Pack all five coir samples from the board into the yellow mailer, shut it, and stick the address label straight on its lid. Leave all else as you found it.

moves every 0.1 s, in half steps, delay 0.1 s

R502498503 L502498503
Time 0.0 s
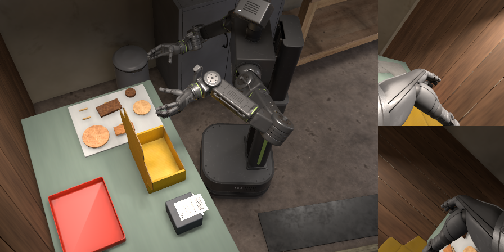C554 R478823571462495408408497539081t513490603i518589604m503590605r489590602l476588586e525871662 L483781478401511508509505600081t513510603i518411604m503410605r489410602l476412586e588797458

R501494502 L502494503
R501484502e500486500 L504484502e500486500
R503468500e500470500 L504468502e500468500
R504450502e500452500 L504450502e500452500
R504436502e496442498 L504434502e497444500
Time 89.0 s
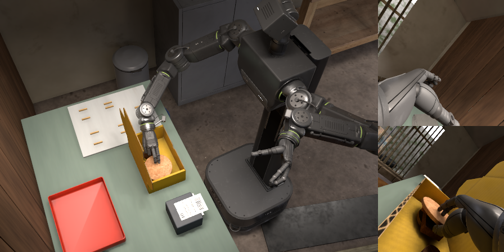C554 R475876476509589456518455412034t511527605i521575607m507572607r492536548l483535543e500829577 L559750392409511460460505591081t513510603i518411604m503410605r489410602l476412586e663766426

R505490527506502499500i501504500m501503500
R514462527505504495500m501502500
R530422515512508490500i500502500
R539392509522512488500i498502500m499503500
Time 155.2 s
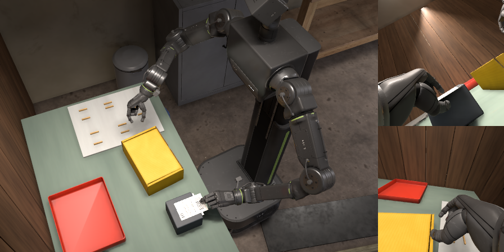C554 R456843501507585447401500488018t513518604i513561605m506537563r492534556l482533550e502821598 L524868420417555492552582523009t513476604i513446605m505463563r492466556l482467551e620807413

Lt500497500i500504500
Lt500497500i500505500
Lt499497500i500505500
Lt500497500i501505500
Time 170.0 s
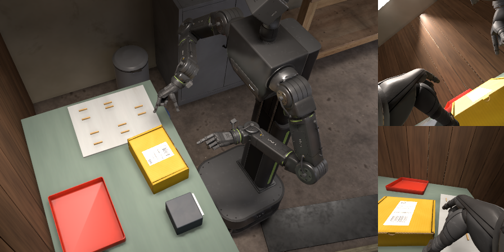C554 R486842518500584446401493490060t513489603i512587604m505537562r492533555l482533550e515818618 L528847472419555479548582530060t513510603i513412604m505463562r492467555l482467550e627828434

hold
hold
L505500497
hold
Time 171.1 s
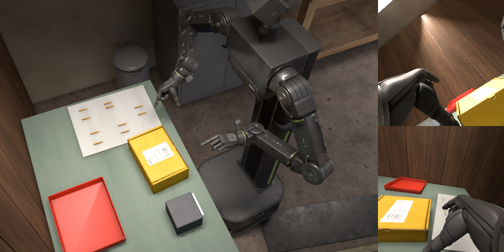C554 R486841520500585447401493490060t513489603i512587604m505537562r492533555l482533550e515815621 L530846471419555479548582530061t513510603i513411604m505463562r492467555l482467550e630826433

hold
hold
hold
hold
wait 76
done
